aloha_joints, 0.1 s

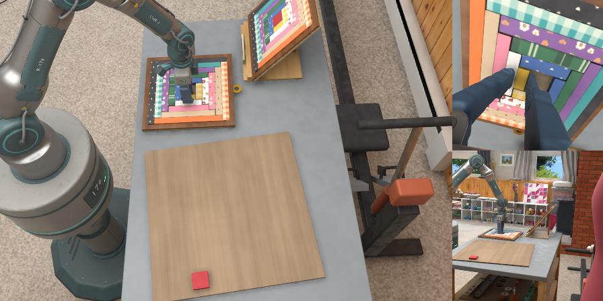R joints -46 37 114 -5 31 39, 379 346 31, 2 -5 -100, -21 98 -5, 25. Torso joints 220. Base. Camera 693 -458 1163, -12 47 -88, 98 18 -4
[-0.805, 0.642, 1.985, -0.095, 0.535, 0.679, 0.28, 0.220, 0.000, 0.000, 0.000]

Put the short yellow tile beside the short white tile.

[-0.800, 0.598, 1.985, -0.088, 0.580, 0.665, 0.56, 0.220, 0.000, 0.000, 0.000]
